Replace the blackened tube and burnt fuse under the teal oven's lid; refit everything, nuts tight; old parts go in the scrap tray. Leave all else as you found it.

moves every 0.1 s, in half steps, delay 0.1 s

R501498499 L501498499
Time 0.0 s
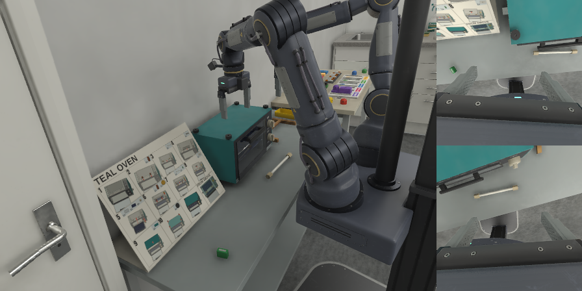C527 R562598545500600500568500573110e635520522 L509596493500600500568500573110e533520421

B501495504
B504484513
B508469525
B511457535
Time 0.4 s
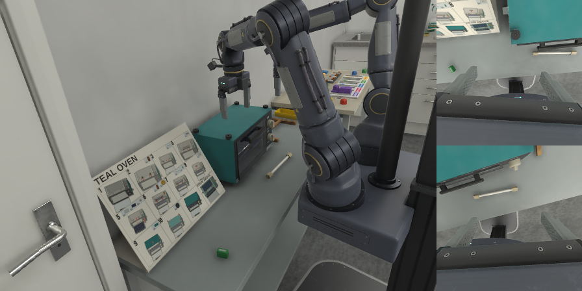C527 R561598547500600500566500575110e635520525 L509596494500600500566500575110e535520422

B513448541
B513447542
B512453538
B510461532
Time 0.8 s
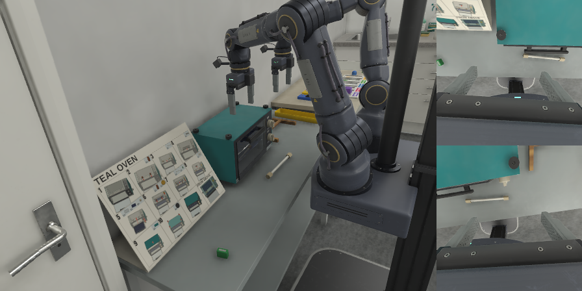C527 R560598563500600500556500583110e635520552 L516596504500600500556500583110e551520436

B506474521
B502489509
hold
R500498493
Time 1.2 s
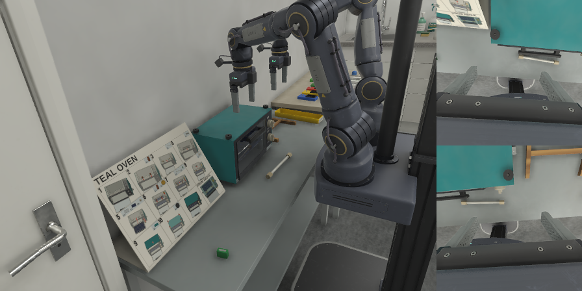C527 R559598567500600500552500585110e634520559 L517596506500600500552500585110e555520439

hold
hold
hold
hold
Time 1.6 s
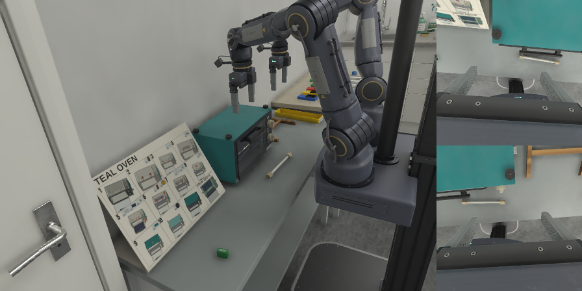C527 R559598567500600500552500585110e634520558 L517596506500600500552500585110e555520439

hold
R502502499 L502504499
R502516499e498516501 L502516499e498516501
R502532499e498534501 L502532499e498534501
R502544499e498542501 L502544499e498542501
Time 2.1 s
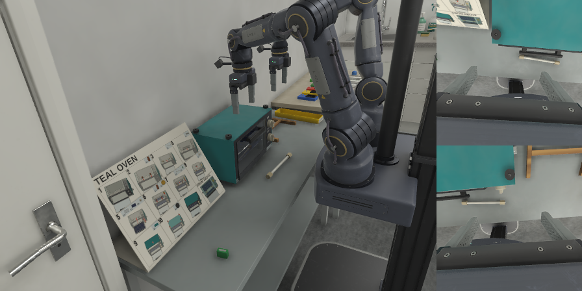C527 R559601567500600500552500585110e634524559 L517599506500600500552500585110e554524440

R502548499e497542500 L502548499e500542503
R502546499e497542500 L502544499e500542503
R502540499e498542501 L502540499e498542501
R502538499e500542500 L502538499e500542500
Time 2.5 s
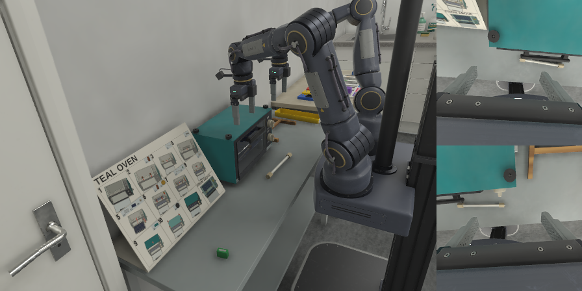C527 R559610567500600500552500585110e634531559 L517608506500600500552500585110e554531440

R503532498e502542499 L502534499e500542500
R503522498e502536499 L502522499e502536499
R502508499
hold
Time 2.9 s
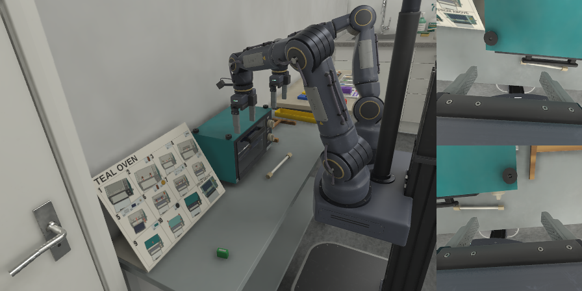C527 R559618567500600500552500585110e634540558 L517616506500600500552500585110e555540439

hold
hold
hold
L512500504500494500460
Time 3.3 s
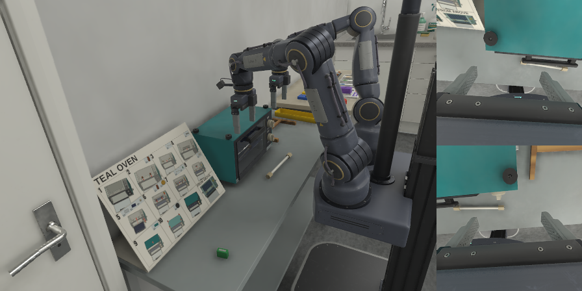C527 R559618567500600500552500585110e634540558 L517616506500600500552500585110e555540440

L524500510500488500460
L540498523500478500460
L556498531500470500500
L564502536500466500460
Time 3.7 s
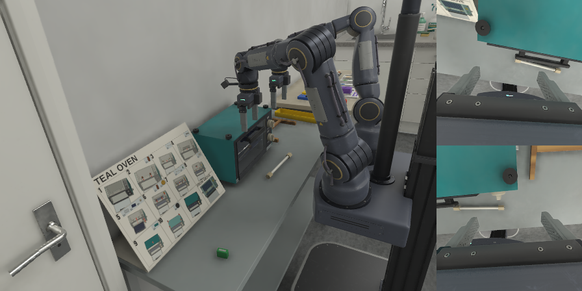C527 R559618567500600500552500585110e634540558 L523616510500600500541500591093e556539440

L565504537500464500460
L562510537500464500460
L560516536500464500500
L554524535502464499500
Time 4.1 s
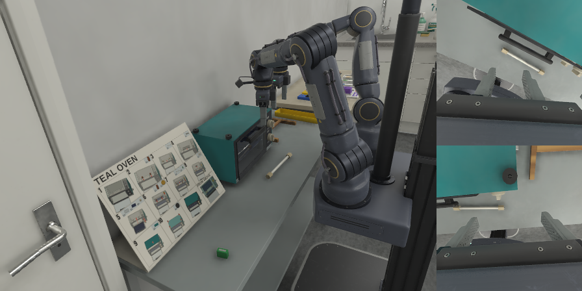C527 R559618567500600500552500585110e634540558 L538618519500600499512501599032e558538447

L551532535502464499500
L542536529500464500500
L534538525501462502500
L528542522501462502500
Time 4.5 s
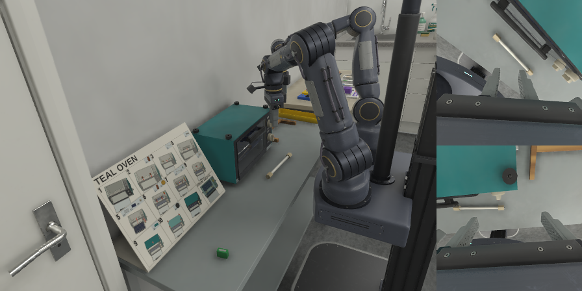C527 R559618567500600500552500585110e634540558 L547625525500600499488501599031e560539452

L528548522502464499500
L525556522502464499500
L519560521500464500500
L520566522500464500500
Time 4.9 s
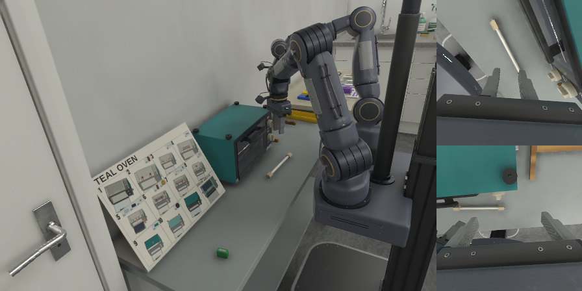C527 R559618567500600500552500585110e634540558 L552636530500600500461500592031e561540461

L519568521500462500500
L519566521501464502500
L518566522503464500500
L518564519502464499500
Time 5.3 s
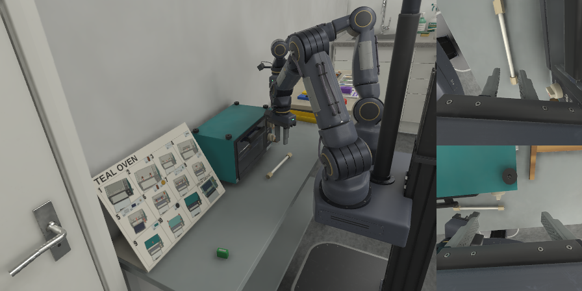C527 R559618567500600500552500585110e634540558 L557653536500600500434500575031e564544476

L517560517500466500500
L512548514501474502500
L510542510501482502500
L506534505
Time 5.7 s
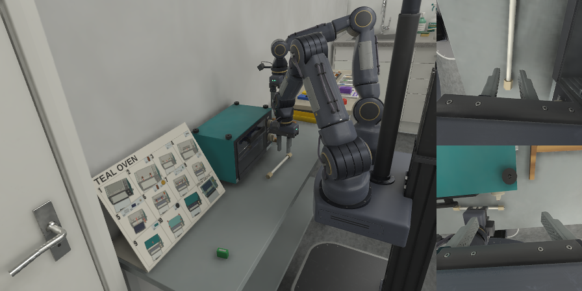C527 R559618567500600500552500585110e634540558 L559664540500600500420500561031e566548485

L504528502502498499500
L502514499
L500504497
hold
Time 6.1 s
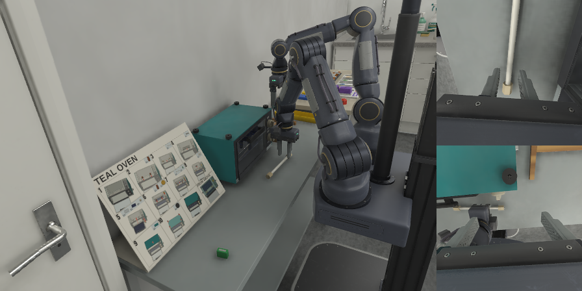C527 R559618567500600500552500585110e634540558 L560669540500600500419500559031e567551489

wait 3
L502498496
hold
L500498497
hold
hold
L502504499
L500512500
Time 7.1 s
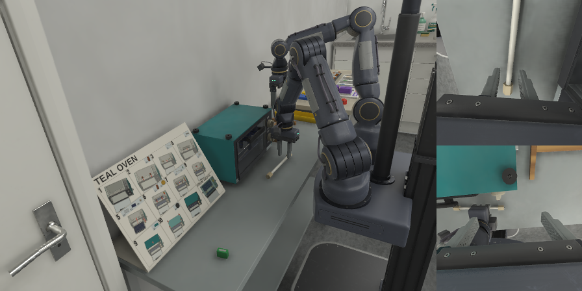C527 R559618567500600500552500585110e634540558 L560669540500600500419500559031e567551489

L500522500
L500528500
L499526498
L499518498
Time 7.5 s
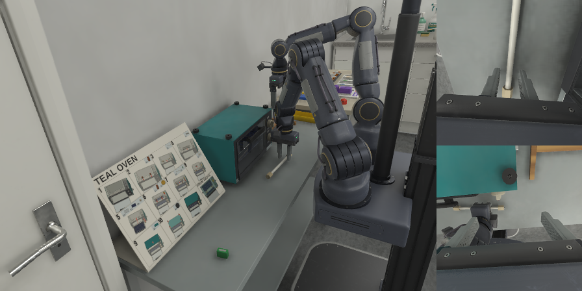C527 R559618567500600500552500585110e634540558 L560674540500600500419500559031e566554493

hold
hold
L502498499500500500468
hold
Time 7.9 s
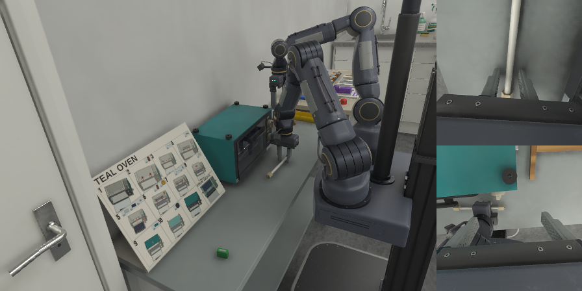C527 R559618567500600500552500585110e634540558 L560676540500600500419500559031e566555494

hold
hold
hold
hold
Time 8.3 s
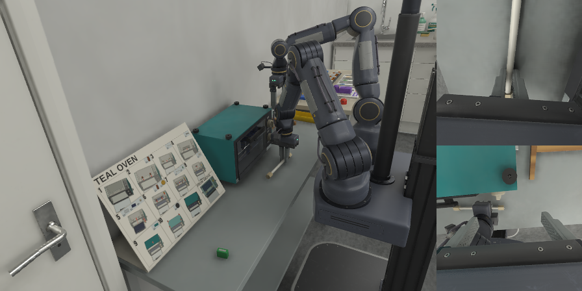C527 R559618567500600500552500585110e634540558 L560676541500600500419500559010e566555494

hold
hold
L500488497
L501476492
L500468468
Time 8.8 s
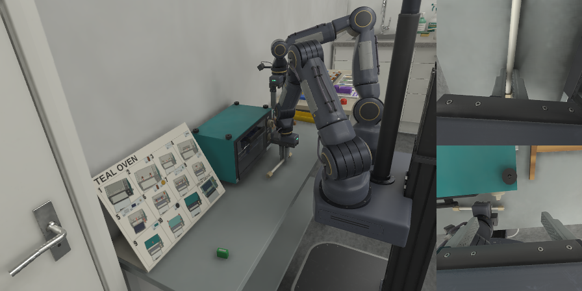C527 R559618567500600500552500585110e634540558 L560673540500600500419500559010e566553492

L499468442e494466450
L494478419e492466442
L488492406498500501500e489470442
L473498402e480476443
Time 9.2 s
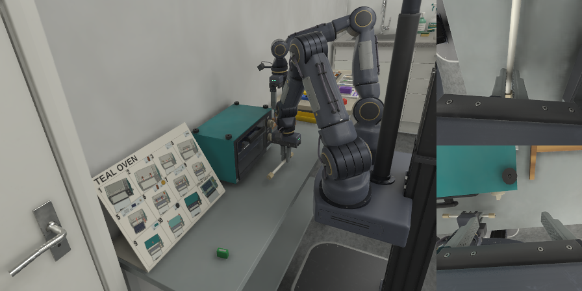C527 R559618567500600500552500585110e634540558 L559669527500600500419500559010e566547483

L457498408
L445498411
L438498419
L434498419
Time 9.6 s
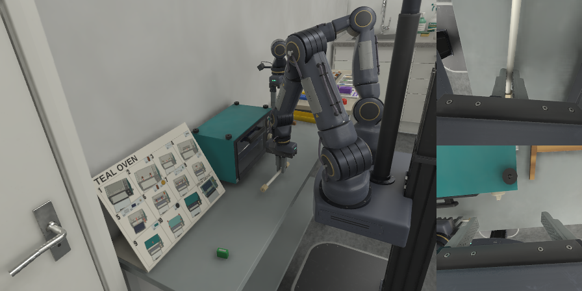C527 R559618567500600500552500585110e634540558 L547669505500600500419500559010e558542467

L432500423
L430500424
L430498427
L427498431
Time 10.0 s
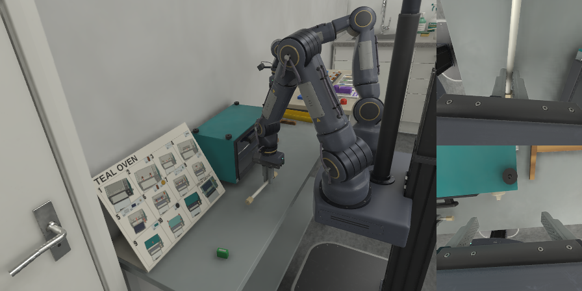C527 R559618567500600500552500585110e634540558 L533669490500600500419500559010e553542458

L420498434
L414498443
L412498454
L407500465
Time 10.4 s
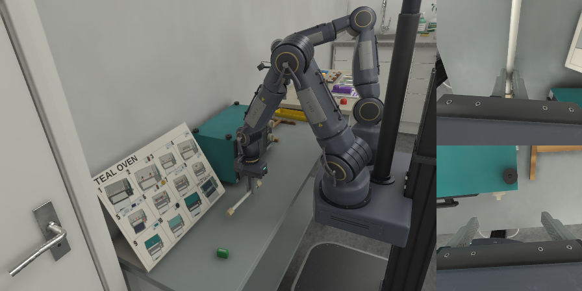C527 R559618567500600500552500585110e634540558 L513669476500600500419500559010e544545447

L408502474
L433514484
L459526490
L483530497
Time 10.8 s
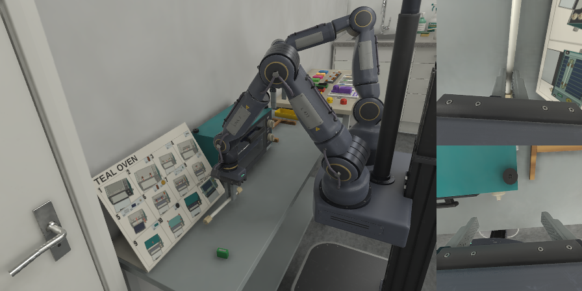C527 R558618567500600500552500585110e634540558 L497672472500600500419500559010e536550447

L497524500501500502512
hold
L502502499500500500500
hold
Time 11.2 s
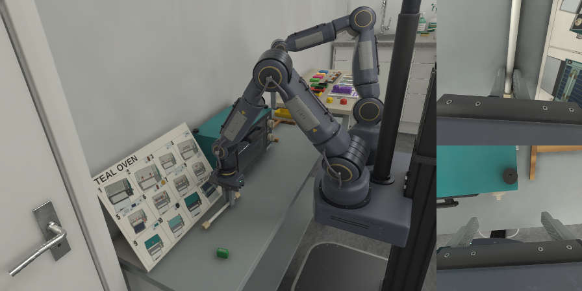C527 R559618567500600500552500585110e634540558 L497676472500600500419500559022e534552449

hold
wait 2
L503498500
hold
hold
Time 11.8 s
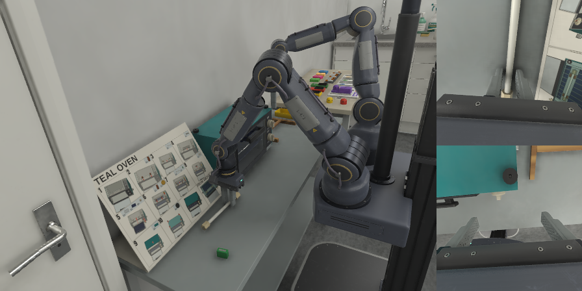C527 R559618567500600500552500585110e634540558 L497676472500600500419500559022e534552449

hold
R502498499500500500460 L503486500e505496489
R500500500500500500460 L503470500
R500500500500500500460 L503450500
R501498502500502500500 L501438504500502500520
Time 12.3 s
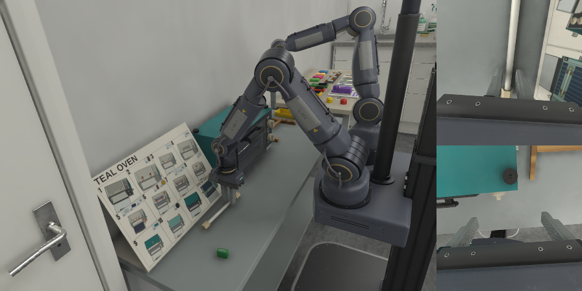C527 R558618567500600500552500585110e634540559 L497671472500600500419500559022e537549445

R501498502 L502446506500510500500
R498500501 L503462508500522500500
R497500502500502500500 L503472508500530500500
R495500503500504500460 L501472509500536500500
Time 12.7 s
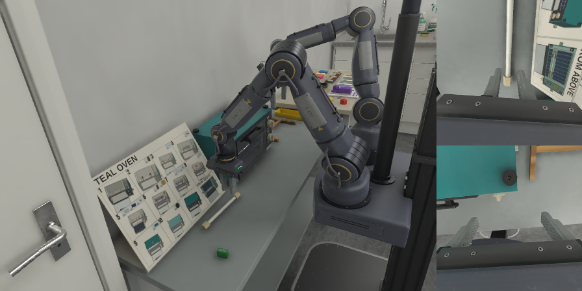C527 R558618567501600500553500585096e633540559 L497661473500600500426500568041e542546442

R496500505501504502460 L502470510500538500500
R496500505501504502467 L504466512500536500500
R495500506 L505464514500536500500
R492500506500504500500 L503464515500538500500
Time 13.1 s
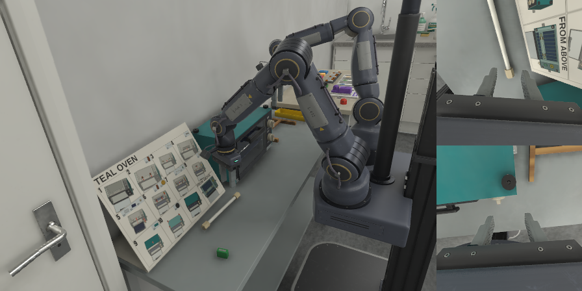C527 R557618568500600500556500583046e632540559 L497655476500600500445500584042e544545439

R492500506500504500500 L502466513500538500500
R492500506500504500500 L504466512500536500500
R493500507500506500500 L504464512500536500500
R491500509500506500500 L504464512500536500500
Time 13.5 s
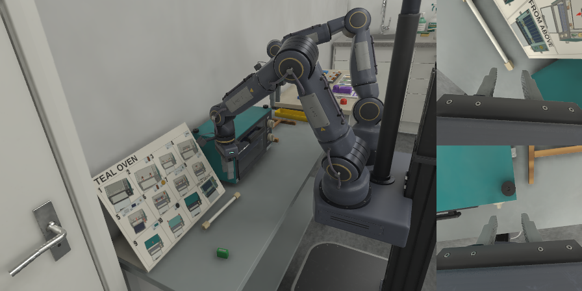C527 R554618570500600500558500581042e629541560 L498647479500600500474500597042e547543437

R489502508500506500500 L504464512500536500500
R489502508500506500500 L502466513500536500500
R490500510501506502500 L505466514500536500500
R490500510501506502500 L504466512500536500500
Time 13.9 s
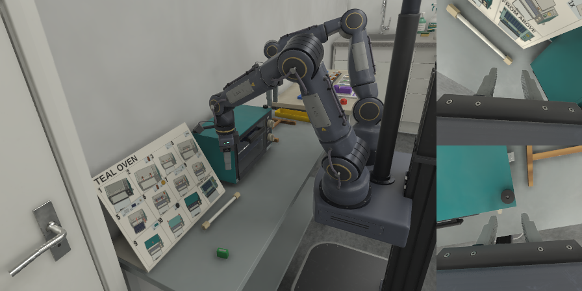C527 R552619572501600500562500579042e627541561 L498640482500600500499500600042e548543435

R489500508500506500500 L504466512500536500500
R490500507500506500500 L504468512500536500500
R493500507500506500500 L504470512500536500500
R493500507500508500500 L504470512500536500500
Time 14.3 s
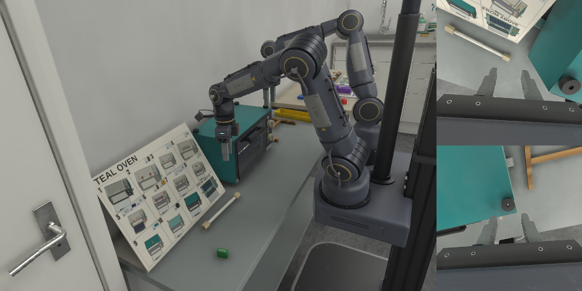C527 R549619574500600500565500576042e624542561 L498633485500600500527500596042e550542434

R492502506500508500500 L504472512500538500500
R493502505501506502500 L504476512500538500500
R493500505501504502500 L502476510500536500500
R493500505 L502478510500536500500
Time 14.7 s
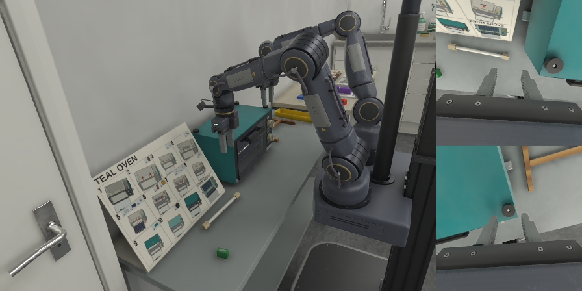C527 R547620575500600500569500572042e622543562 L499627488500600500553500585042e550542434

R493504505 L502480510500536500500
R496506505 L504482512500536500500
R500506503 L504476519500534500500
R500506500 L506470525498532501500
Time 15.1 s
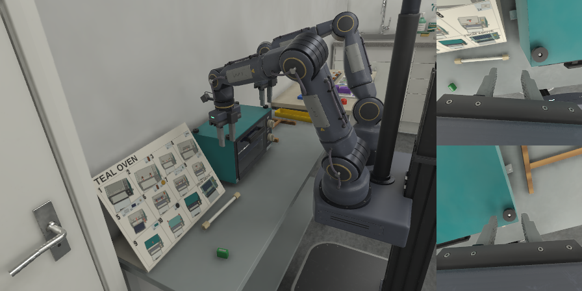C527 R545621577500600500570500572042e620543562 L499622491500600500577500564042e549542434

R502506499 L507476531500534500500
R502506499 L507486534500536500500
R502506499 L507496534500536500500
R502504499 L506506533500536500500
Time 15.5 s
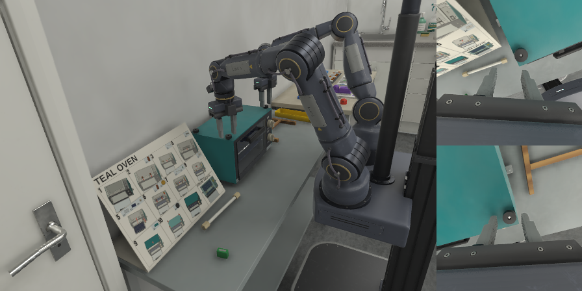C527 R545623577500600500570500572042e620544563 L500618498500600500591500541042e547543438

R502502499 L506510530500532500500
R502502499 L506512525500524500500
L503518515500514500500
L502522503
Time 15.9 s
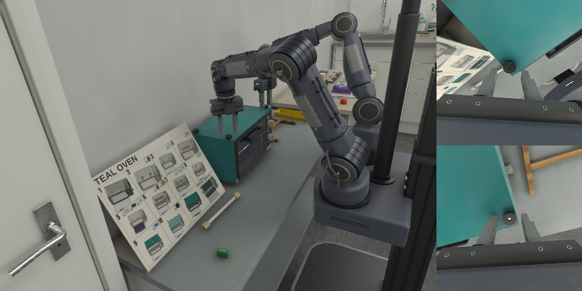C527 R545623577500600500570500572042e620544563 L501620504500600499598500522042e544544441

L502516499
hold
hold
hold
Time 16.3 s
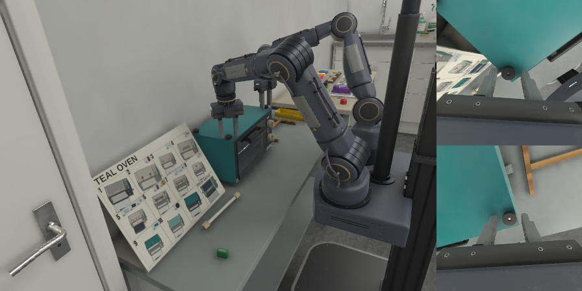C527 R545623577500600500570500572042e620544563 L501623504500600499598500520042e543545442

hold
hold
R503498498
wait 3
R501504502500502500491 L500506500501502502490
R498510504499502498460 L500510500501502502460
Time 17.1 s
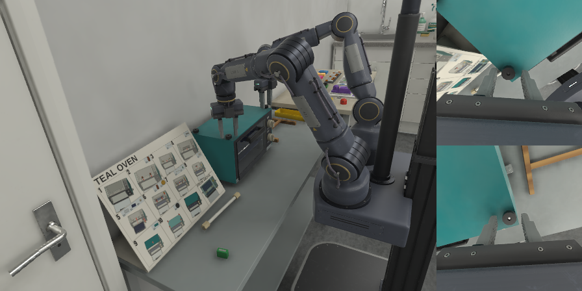C527 R545623577500600500570500571042e620544563 L501623505500600500598500520042e543545442

L500506500502500499460
R500502500 L500502500502500499464
hold
hold
